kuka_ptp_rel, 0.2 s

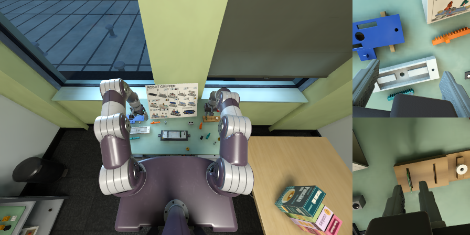R joints 9 71 20 49 0 41 -10, 568 -268 81, 0 0 -100, 2 -100 0, 25. L joints 11 60 12 78 0 30 -35, 517 280 123, 0 0 -100, -39 -92 0, 94. Torso joints 829. Base. Head 0 58. Camera 14 0 911, 53 0 -85, 0 -100 0

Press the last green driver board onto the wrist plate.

L: GRIP(94.0)
